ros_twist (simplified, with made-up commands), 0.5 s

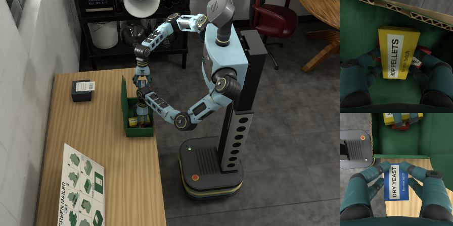R 452 -159 920, 8 33 -94, 100 -6 6, 14, tips 19 -17 128, 19 13 128, -19 30 131, -19 -31 131. L 487 15 822, 19 4 -98, -17 98 1, 53, tips 18 36 131, 19 -34 131, -19 -36 131, -19 33 131. Base. Camera 480 1271 2395, -9 -63 -77, -99 13 1

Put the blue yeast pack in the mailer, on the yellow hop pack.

right_twist: {linear: {x: 0.000, y: 0.000, z: 0.000}, angular: {x: 0.00, y: 0.00, z: 0.00}}
right_gripper: {position: 0.014}
right_thumb: {thumb_x: 0.000, thumb_y: 0.000, thumb_z: 0.000}
right_index: {index_x: 0.000, index_y: 0.000, index_z: 0.000}
right_middle: {middle_x: 0.000, middle_y: 0.000, middle_z: 0.000}
right_ring: {ring_x: 0.000, ring_y: 0.000, ring_z: 0.000}
left_twist: {linear: {x: 0.001, y: 0.000, z: -0.002}, angular: {x: 0.00, y: 0.00, z: 0.00}}
left_gripper: {position: 0.084}
left_thumb: {thumb_x: 0.000, thumb_y: 0.037, thumb_z: 0.001}
left_index: {index_x: 0.000, index_y: -0.047, index_z: 0.001}
left_middle: {middle_x: 0.000, middle_y: -0.042, middle_z: 0.001}
left_ring: {ring_x: 0.000, ring_y: 0.046, ring_z: 0.001}
cmd_vel: {linear: {x: 0.000, y: 0.000}, angular: {z: 0.000}}
